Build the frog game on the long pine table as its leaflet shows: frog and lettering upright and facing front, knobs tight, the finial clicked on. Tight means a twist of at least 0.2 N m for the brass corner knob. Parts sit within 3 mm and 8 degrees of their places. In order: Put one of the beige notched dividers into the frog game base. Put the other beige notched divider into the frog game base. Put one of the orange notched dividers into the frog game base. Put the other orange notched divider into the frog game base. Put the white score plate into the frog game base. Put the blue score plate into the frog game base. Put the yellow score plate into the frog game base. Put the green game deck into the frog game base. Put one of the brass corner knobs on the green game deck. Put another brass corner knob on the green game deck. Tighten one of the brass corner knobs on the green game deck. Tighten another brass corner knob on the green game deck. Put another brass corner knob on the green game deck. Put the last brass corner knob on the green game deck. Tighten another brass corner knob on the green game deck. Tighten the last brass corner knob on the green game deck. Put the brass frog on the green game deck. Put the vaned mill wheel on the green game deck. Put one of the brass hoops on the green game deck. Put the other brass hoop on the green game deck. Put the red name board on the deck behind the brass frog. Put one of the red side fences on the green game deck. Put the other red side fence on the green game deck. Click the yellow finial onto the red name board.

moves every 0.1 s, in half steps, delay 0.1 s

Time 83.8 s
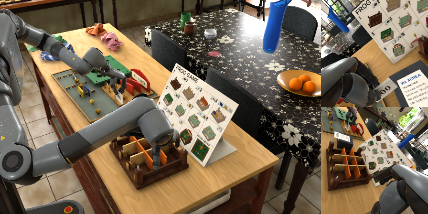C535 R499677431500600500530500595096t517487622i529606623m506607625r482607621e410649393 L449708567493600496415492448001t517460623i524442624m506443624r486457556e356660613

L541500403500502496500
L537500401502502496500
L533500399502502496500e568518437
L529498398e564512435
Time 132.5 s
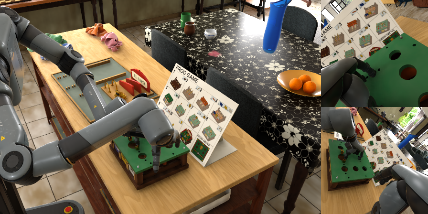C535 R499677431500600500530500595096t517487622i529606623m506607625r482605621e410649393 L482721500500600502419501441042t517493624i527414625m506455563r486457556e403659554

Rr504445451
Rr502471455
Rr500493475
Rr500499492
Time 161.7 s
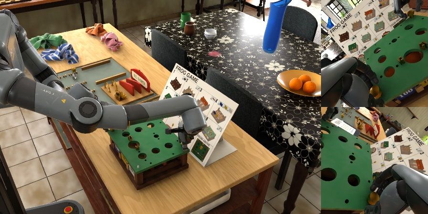C535 R521714484501600500494500600032t517523623i526571624m506571624r487540567e442645442 L446715512501600500417500445033t517478624i526428625m506429625r487460567e367685567

R498498500
hold
hold
Rt500504500i500497500m500496500 Lt500496500i500505500m500505500
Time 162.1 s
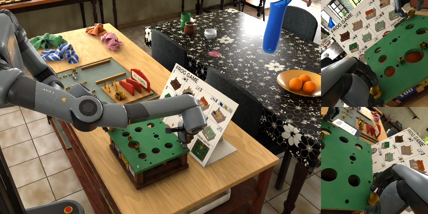C535 R521714484501600499494501600032t517523623i526571624m506571624r487540567e442645442 L446715512501600500416501445033t517478624i526428625m506429625r487460567e368685567

Lt500495500
Rt500504500i500497500m500496500 Li499505500m500505500
Rt500503500i500497500m500496500 Lt500496500i500505500m500505500
Rt500503500i500497500m500496500 Lt500496500
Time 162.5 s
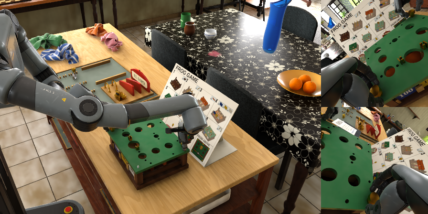C535 R521714484501600499494501600025t517527623i525568624m506567624r487540567e442645442 L446715512501600500416501445023t517473624i525433625m506434625r487460567e368685567

Rt500503500i500497500m500501500 Lt500499499i500502499m500501499
Rt499500500i500501500m500499500 Lt501488497i499507498m500506497r500500498
Rt501510497i500496499m500494498r500500499 Lt502477492i499512496m500511495r500500497
Rt502518494i499492498m500490496r500500497 Lt503473490i499515495m500513494
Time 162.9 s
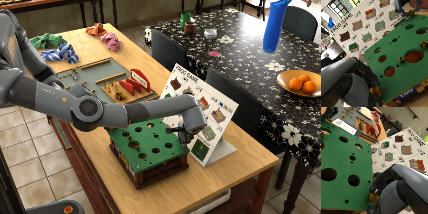C535 R521714485501600499494501600021t517529623i525566624m506566625r487540566e442645442 L446715512501600500416501445018t517470623i525435625m506436624r487460565e368685567

Rt502521493i499490497m500489495 Lt503476491m500512495r500500497
R500500500500510500500t502521492i499490497m500488495r500500497 L498500500500510500500t502476491m500513495r500500497
R500500500500534500500t502522492i499489497m500487495r500500497 L498500500500534500500
R500500500500554500500t503524491i499488496m500486495r500500497 L498498500500554500500t502477492r500500497
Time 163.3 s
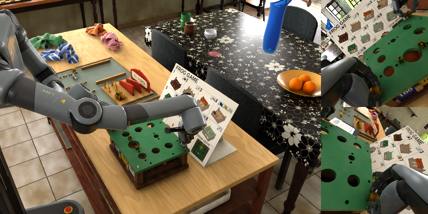C535 R521714485500600499506501600017t517531622i525565624m506565624r487540563e440647436 L446715512501600500411501455017t517469623i525436624m506436624r487460562e367685571

R500500500500564500500t503527489i499486496m500485494r500500497 L498500500500564502500t502478492i499514496m500512495e499478572
R500502500500574500500t504530487i499485495m500483493r500500497 L500500500500572502500t502480493i499513496m500511495r500500497
R500502500498584498500m500484493e456532447 L500500500500582500500t502482494i499511497m500510496r500499498
R500502500500588498500t503528488i499486495m500485493r500501498 L498500500500588500500t502484495i499510497m500509497r500499498
